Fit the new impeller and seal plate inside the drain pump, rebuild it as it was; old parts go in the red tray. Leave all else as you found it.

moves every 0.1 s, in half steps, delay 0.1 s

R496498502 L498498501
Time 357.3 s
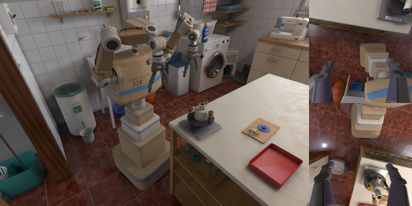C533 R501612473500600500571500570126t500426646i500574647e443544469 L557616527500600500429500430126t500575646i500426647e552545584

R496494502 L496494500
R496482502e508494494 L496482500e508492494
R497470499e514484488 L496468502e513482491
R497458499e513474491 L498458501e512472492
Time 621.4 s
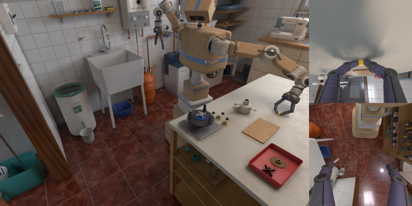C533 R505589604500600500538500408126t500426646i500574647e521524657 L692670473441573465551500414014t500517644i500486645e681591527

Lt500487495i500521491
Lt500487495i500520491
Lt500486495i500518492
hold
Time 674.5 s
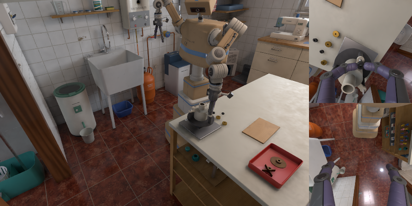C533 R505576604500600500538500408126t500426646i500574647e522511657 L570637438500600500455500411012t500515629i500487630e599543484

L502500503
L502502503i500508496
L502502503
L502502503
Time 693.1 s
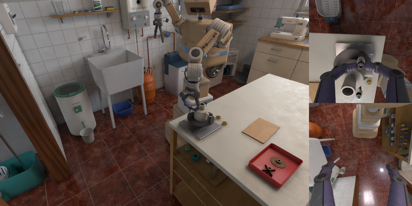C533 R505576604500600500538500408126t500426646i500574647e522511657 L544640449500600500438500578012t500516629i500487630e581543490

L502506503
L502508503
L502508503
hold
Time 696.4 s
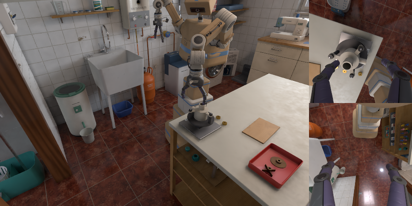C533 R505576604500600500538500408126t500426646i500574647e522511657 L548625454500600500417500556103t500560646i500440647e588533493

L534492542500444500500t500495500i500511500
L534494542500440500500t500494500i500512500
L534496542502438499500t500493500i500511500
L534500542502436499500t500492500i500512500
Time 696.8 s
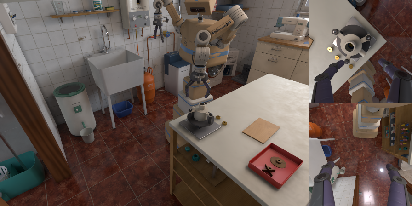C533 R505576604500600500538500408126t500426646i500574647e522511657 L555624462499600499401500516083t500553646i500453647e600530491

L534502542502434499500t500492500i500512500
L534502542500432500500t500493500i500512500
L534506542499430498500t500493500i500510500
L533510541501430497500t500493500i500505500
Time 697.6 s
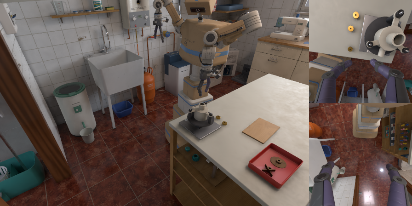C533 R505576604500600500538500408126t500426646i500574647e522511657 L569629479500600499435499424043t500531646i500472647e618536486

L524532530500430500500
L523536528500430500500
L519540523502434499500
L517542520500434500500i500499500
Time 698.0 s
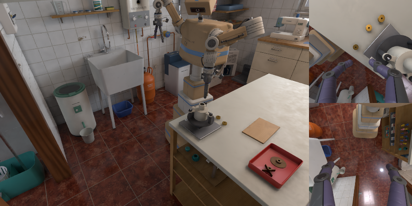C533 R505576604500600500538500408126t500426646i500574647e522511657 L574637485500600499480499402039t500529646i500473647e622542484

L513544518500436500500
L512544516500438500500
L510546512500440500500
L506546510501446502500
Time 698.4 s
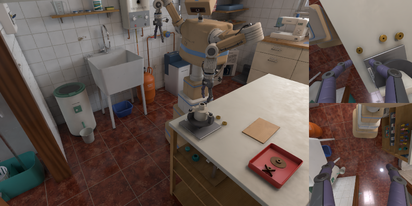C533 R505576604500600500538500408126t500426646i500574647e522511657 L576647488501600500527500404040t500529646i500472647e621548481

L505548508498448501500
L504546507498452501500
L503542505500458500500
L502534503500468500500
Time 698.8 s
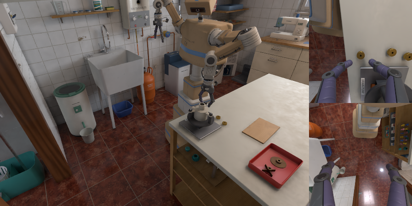C533 R505576604500600500538500408126t500426646i500574647e522511657 L577657489501600500557499418040t500529646i500472647e618553480

L502520503499482503500
hold
L502496503500500500500
hold
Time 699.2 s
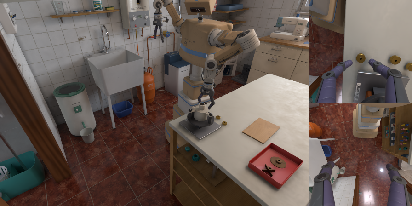C533 R505576604500600500538500408126t500426646i500574647e522511657 L577662489500600500569500428040t500529646i500472647e617556479

hold
hold
hold
L503510501t500498500i500501500
L504522500
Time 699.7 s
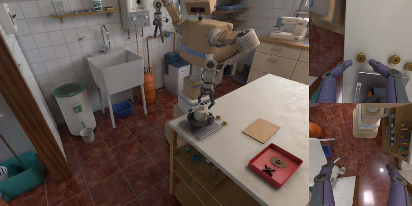C533 R505576604500600500538500408126t500426646i500574647e522511657 L577662489500600500569500428040t500529646i500472647e616556479

L503522501
L501520502i500501500
L501514502
L501510502
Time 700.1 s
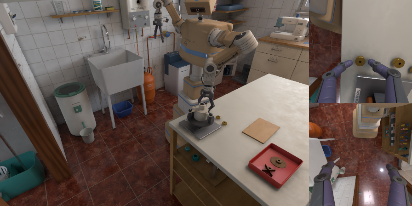C533 R505576604500600500538500408126t500426646i500574647e522511657 L578668488501600500569499427037t500527646i500473647e614558478

hold
hold
hold
Lt500494500i500505500
L502498503500502500500
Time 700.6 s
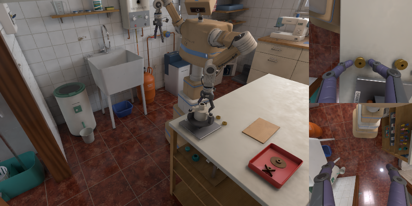C533 R505576604500600500538500408126t500426646i500574647e522511657 L578669488500600500569500427037t500527646i500473647e613559478

Lt500494500i500505500
Lt500494500i500505500
L501498502t500494500i500505500
Lt500497500i500505500
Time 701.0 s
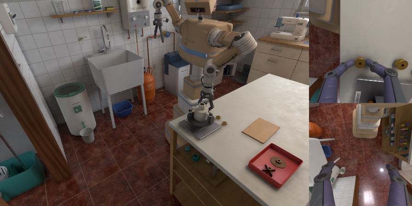C533 R505576604500600500538500408126t500426646i500574647e522511657 L578669488500600500568500427025t500520646i500478647e613559478

Lt500496498i500506498
L501496502t500492496i500513495
L501486502t500487494i500519492
L502474503t500486494i500519492
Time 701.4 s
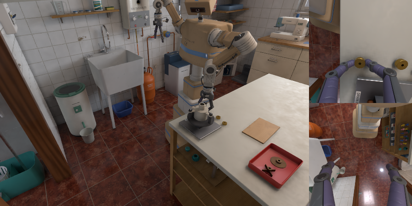C533 R505576604500600500538500408126t500426646i500574647e522511657 L578669488500600500568500427022t500518646i500479647e613559478

L500464504t500487495i500519493
L499460503
L501472502
hold
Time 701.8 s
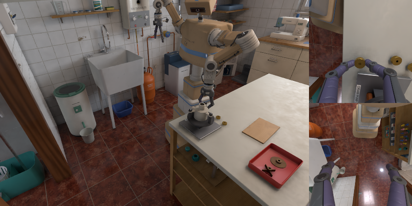C533 R505576604500600500538500408126t500426646i500574647e522511657 L577663489500600500568500427020t500517646i500480646e616556479

L501494502
hold
L501492502498496501500
L500474500498484501500
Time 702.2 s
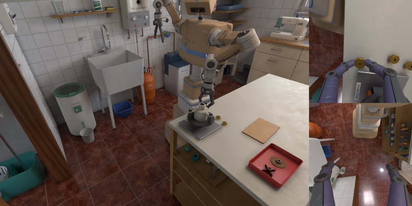C533 R505576604500600500538500408126t500426646i500574647e522511657 L577662488500600500568500427020t500517646i500480646e617556479

L494448494501466502500e524492504
L478424476500438500500e513478506
L463412457500410500500e489464509
L453418445500396500500
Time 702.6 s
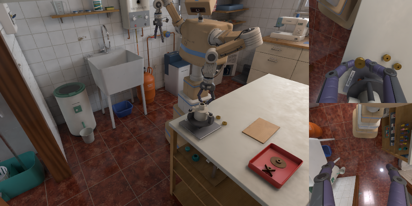C533 R505576604500600500538500408126t500426646i500574647e522511657 L574650484500600500589500455020t500517646i500480646e621554480

L447430439500392500500
L443440437500390500500
L442448435500390500500
L438452428500388500500
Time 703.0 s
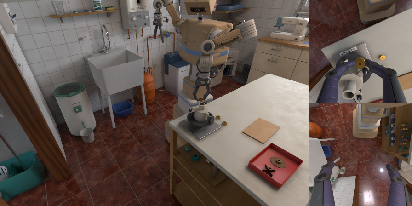C533 R505576604500600500538500408126t500426646i500574647e522511657 L562636471500600500594500533020t500517646i500480646e613545482

L437458426498394501500
L437470426498404501500
L442484430498418501500
L461506454498444501500
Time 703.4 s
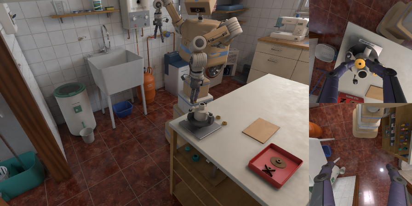C533 R505576604500600500538500408126t500426646i500574647e522511657 L550629456500600501552499585020t500517646i500480646e595542485

L481522477497468502500
L497518492497486502500
hold
L502498503
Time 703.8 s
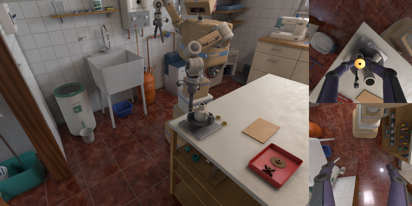C533 R505576604500600500538500408126t500426646i500574647e522511657 L544633449500600500526500597020t500517646i500480646e585548486

hold
hold
L504498502499500498500
L504502502
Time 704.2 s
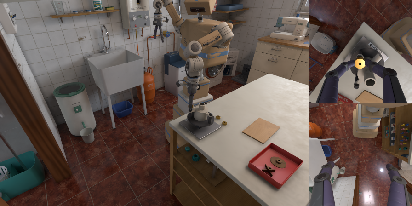C533 R505576604500600500538500408126t500426646i500574647e522511657 L544633449499600500526500597020t500517646i500480646e585548486

L502504503
L502504503
L502504503
L502504503
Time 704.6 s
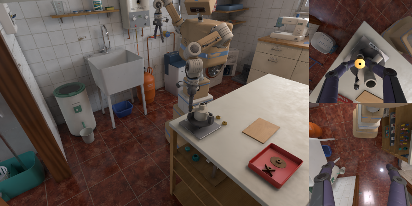C533 R505576604500600500538500408126t500426646i500574647e522511657 L544634449500600500526500597020t500517646i500480646e584548486

L502502503
L502500503500504500500
L502498503500524500500
L504498502500548500500
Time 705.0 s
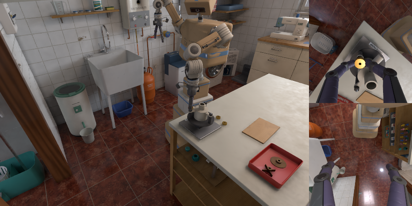C533 R505576604500600500538500408126t500426646i500574647e522511657 L544635449500600500529500596020t500518646i500481646e584549486

L504498502500580500500
L504498502500604500500
L504498502500616500500
L504498502500616500500
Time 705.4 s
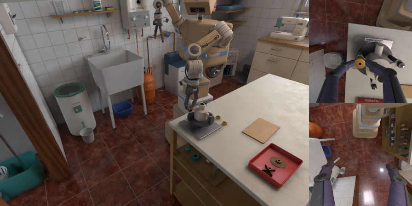C533 R505576604500600500538500408126t500426646i500574647e522511657 L544636449500600500580500560020t500518646i500481646e584547487

L504498502500616500500
L504498502500616500500
L503498501500618500500
L503498501498616501500
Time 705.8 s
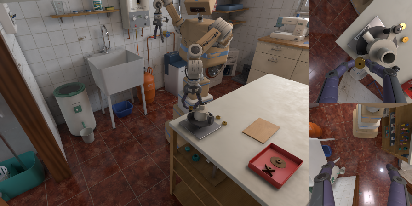C533 R505576604500600500538500408126t500426646i500574647e522511657 L545636449500600500598500478020t500517646i500481646e583543489

L503498501498614501500
L503498501499616498500
L501498502499618498500e485500507
L501498502500616500500
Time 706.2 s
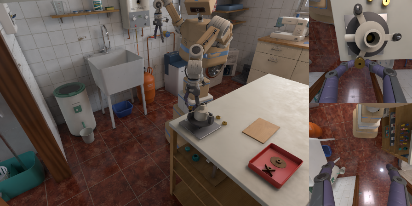C533 R505576604500600500538500408126t500426646i500574647e522511657 L545636449500600500546500411020t500517645i500480646e581540491

L501498502500616500500e494506502
L501498502498616501500
L501498502498616501500e492508498
L500498504499616498500e496508498
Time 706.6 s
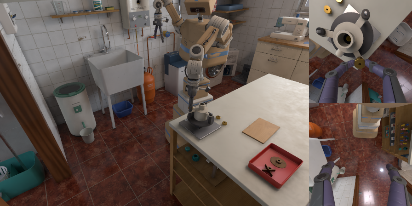C533 R505576604500600500538500408126t500426646i500574647e522511657 L544636449500600500473500404020t500517645i500480646e581540492

L500498504499618498500
L500498504500616500500e496506500
L502498503500616500500e499508498
L502498503500618500500e499506498
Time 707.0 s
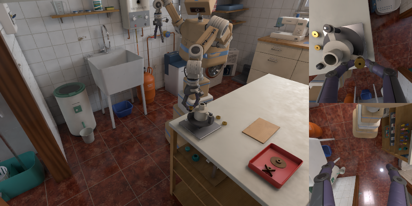C533 R505576604500600500538500408126t500426646i500574647e522511657 L544636449500600500406500467020t500517646i500480646e580540492

L502498503500618500500e497506499
L502498503500618500500e497506499
L503498505498616501500e497504499
L503498505498612501500e494504499
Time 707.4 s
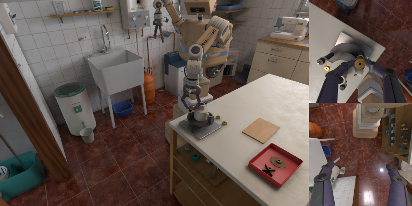C533 R505576604500600500538500408126t500426646i500574647e522511657 L544636449500600500413500550020t500518646i500481646e580540492

L502498503500596500500
L502498503500570500500
L502498503500538500500
hold
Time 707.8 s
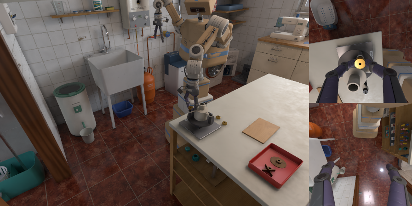C533 R505576604500600500538500408126t500426646i500574647e522511657 L544636449500600500458500591020t500518646i500481646e580539493

hold
L502498503500500500500t500490497i500515495
L502498503500496500500t500497499i500505499
L503498501500476500500t500501500i500499500
L503498501500450500500t500503500i500497500
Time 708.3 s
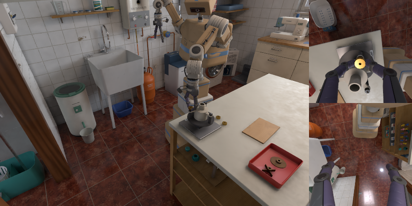C533 R505576604500600500538500408126t500426646i500574647e522511657 L544636449500600500460500592020t500518646i500481646e580539493

L504498502500420500500t500504500i500495500
L501496502498396501500
L501496502498386501500i500498500
L502496503500386500500t500502500
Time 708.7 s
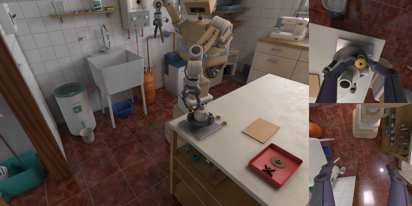C533 R505576604500600500538500408126t500426646i500574647e522511657 L544636449500600500419500558030t500523646i500476646e581541491

L500496504500386500500
L500496504500388500500e500526488
L502494503500384500500t500501500
L503496505500388500500
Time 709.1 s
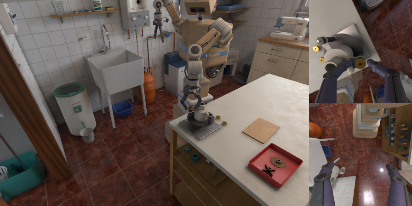C533 R505576604500600500538500408126t500426646i500574647e522511657 L544636449500600500403500477032t500525646i500476646e583544489

L502496503500386500500
L502496503500386500500
L500496504500386500500
L500498504500388500500
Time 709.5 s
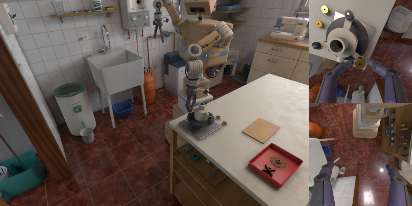C533 R505576604500600500538500408126t500426646i500574647e522511657 L544636449500600500453500412033t500525646i500476646e584547487

L502496503500386500500
L502496503500386500500
L503496505500384500500e492504503
L503496505500386500500
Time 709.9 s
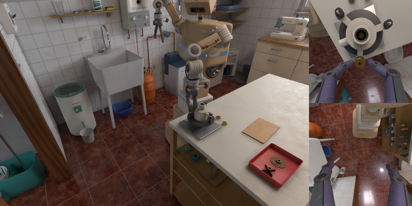C533 R505576604500600500538500408126t500426646i500574647e522511657 L544636449500600500524500403033t500525646i500476646e584551486

L500496504500386500500e493498504
L502498503500386500500
L502496503500388500500e492504503
L503496505500386500500
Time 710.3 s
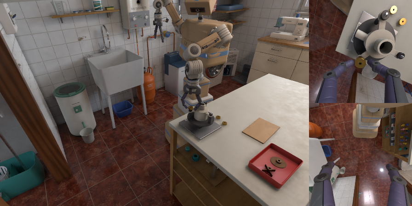C533 R505576604500600500538500408126t500426646i500574647e522511657 L544636449500600500589500453033t500525646i500476646e584550486

L503496505498384501500e498500501
L502496503498384501500
L502496503501384502500e492502503
L502498503501388502500
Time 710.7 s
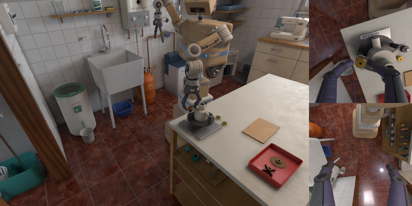C533 R505576604500600500538500408126t500426646i500574647e522511657 L544636449500600499590500545033t500525646i500476646e584550486

L502496503498408501500
L503496505500432500500
L503496505500464500500e490500504
L502496503
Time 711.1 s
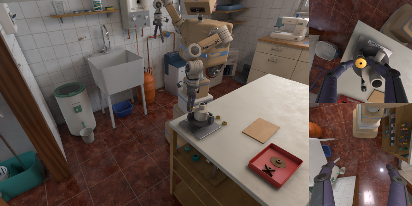C533 R505576604500600500538500408126t500426646i500574647e522511657 L544636449500600500546500589033t500525646i500476646e584552485

hold
hold
Lt500495500i500504500
hold
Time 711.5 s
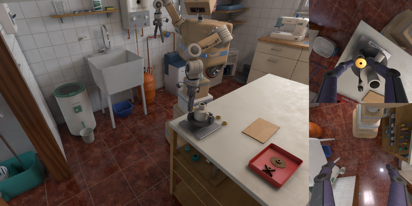C533 R505576604500600500538500408126t500426646i500574647e522511657 L544636449500600500537500593033t500525646i500476646e584551486

Lt500495500i500504500
L503496505500504500500t500499500i500504500
L502496503500524500500i500504500
L500496504500548500500i500504500
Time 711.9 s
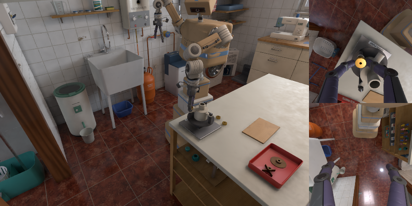C533 R505576604500600500538500408126t500426646i500574647e522511657 L544636449500600500540500592024t500521646i500480646e584551486

L502496506500578500500t500494498i500505498
L503498505500602500500t500488496i500512495
L502496503500614500500t500485494i500519492
L502496503500614500500t500487495
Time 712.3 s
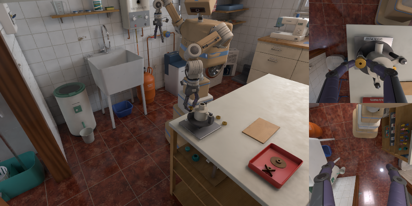C533 R505576604500600500538500408126t500426646i500574647e522511657 L544636449500600500586500551021t500519646i500481646e584548487

L502496503500614500500t500487495
L502496503498614501500
L502496503498616501500
L502496503500616500500
